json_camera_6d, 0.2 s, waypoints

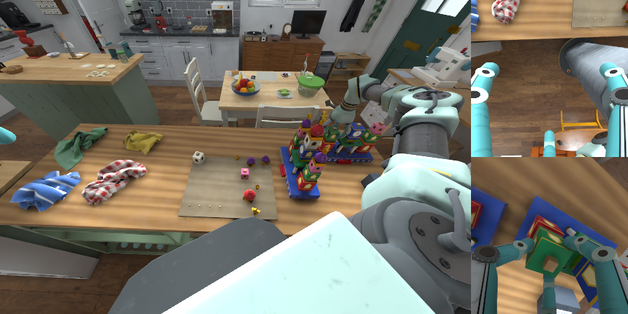R 487 -126 781, 11 56 82, 99 -4 -10, 49, tips 0 -32 145, 28 16 149, -29 16 149. L -385 -1 183, 0 65 76, 90 -33 28, 142, tips 0 82 147, 71 -41 147, -71 -41 147. Base. Head -26 49. Camera 671, 0 -65 -76
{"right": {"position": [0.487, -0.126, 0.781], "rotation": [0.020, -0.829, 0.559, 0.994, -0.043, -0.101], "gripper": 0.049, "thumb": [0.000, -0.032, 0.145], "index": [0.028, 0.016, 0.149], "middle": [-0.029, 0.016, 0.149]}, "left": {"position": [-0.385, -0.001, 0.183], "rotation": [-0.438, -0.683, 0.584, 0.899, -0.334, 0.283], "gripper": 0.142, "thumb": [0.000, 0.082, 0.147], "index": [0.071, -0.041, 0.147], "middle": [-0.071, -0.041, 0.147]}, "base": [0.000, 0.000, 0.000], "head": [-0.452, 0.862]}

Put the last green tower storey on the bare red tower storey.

{"right": {"position": [0.486, -0.123, 0.784], "rotation": [0.020, -0.829, 0.558, 0.994, -0.043, -0.100], "gripper": 0.034, "thumb": [0.000, -0.026, 0.144], "index": [0.017, 0.010, 0.146], "middle": [-0.017, 0.011, 0.146]}, "left": {"position": [-0.385, -0.001, 0.183], "rotation": [-0.438, -0.683, 0.585, 0.899, -0.334, 0.283], "gripper": 0.142, "thumb": [0.000, 0.082, 0.147], "index": [0.071, -0.041, 0.147], "middle": [-0.071, -0.041, 0.147]}, "base": [0.000, 0.000, 0.000], "head": [-0.450, 0.862]}
